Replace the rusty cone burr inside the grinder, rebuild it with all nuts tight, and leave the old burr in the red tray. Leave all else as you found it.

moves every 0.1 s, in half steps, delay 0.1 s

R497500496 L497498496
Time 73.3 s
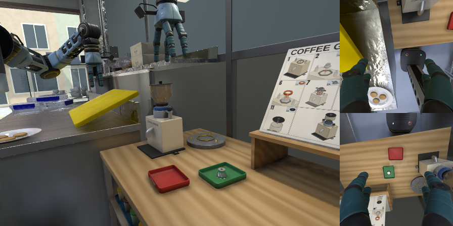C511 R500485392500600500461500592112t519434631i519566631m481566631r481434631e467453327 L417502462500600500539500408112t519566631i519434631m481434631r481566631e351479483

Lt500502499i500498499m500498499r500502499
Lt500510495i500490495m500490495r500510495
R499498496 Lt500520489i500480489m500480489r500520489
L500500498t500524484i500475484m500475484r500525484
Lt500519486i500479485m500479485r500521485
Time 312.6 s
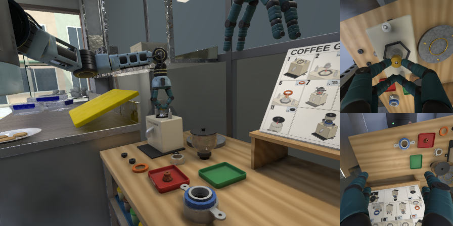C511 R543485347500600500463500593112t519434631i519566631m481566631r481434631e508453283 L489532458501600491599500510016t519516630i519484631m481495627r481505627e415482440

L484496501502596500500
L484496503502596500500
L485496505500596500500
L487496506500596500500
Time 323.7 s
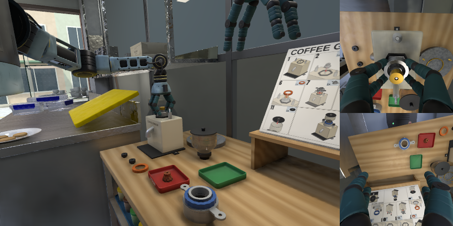C511 R543485347500600500463500593112t519434631i519566631m481566631r481434631e508453283 L488538463500600500586500552033t519524630i519475631m481475631r481524631e415482440

L500498498t500495499i500509498m500509498r500491498
Lt500499500i500499500m500500499r500499500
Lt500502500i500498500m500498500r500502500
Lt500504500i500496500m500496500r500504500
Lt500511500i500490500m500490500r500511500
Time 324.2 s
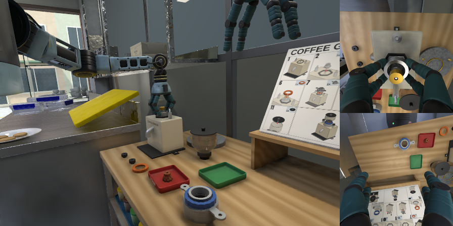C511 R543485347500600500463500593112t519434631i519566631m481566631r481434631e508453283 L489538463500600500586500552037t519526631i519473631m481473631r481526631e415482440

Lt499513500i500487500m500487500r500513500
Lt499509500i500491500m500490500r500510500
Lm500495500r500505500
Li500499500
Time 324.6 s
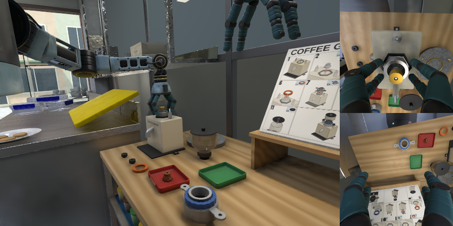C511 R543485347500600500463500593112t519434631i519566631m481566631r481434631e508453283 L489538463500600500586500552060t518538631i519462631m481462631r481537631e415482440

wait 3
L497486496
L497468496
L497444496
L497424496
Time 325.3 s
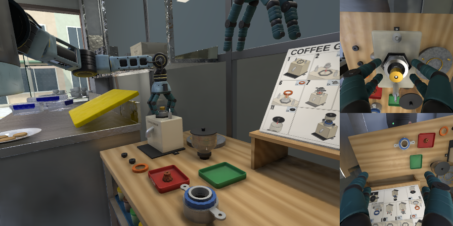C511 R543485347500600500463500593112t519434631i519566631m481566631r481434631e508453283 L489535463500600500586500552060t518538631i519462631m481462631r481538631e415481440

L494420487500496500500
L486432466500492500500
L475462433500486500500
L459498399500482500500
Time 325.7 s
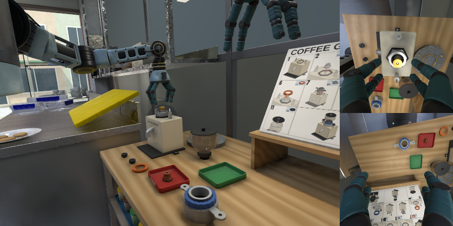C511 R544485347500600500463500593112t519434631i519566631m481566631r481434631e508453283 L487522458501600500583499555060t518538631i519462631m481462631r481538631e412477442

L449532377500480502500
L444558369498480502500
L447580373496480503500
L450596381496480501500
